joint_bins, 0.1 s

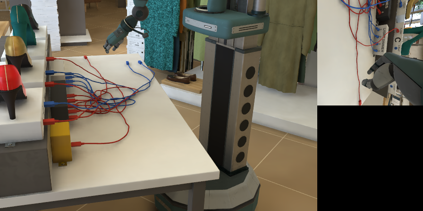R joints 39 41 136 -42 -64, 391 -302 111, -6 -65 -76, 97 13 -18, 11, tips 15 29 125, 15 65 125, 7 44 74. Torso joints 699. Base. Camera 1215 1303 628, -52 -75 -41, -83 56 2

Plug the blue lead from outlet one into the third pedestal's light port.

136 134 130 118 135 28 128 128 128 128 128 128 128 128 128 128 128 128 128
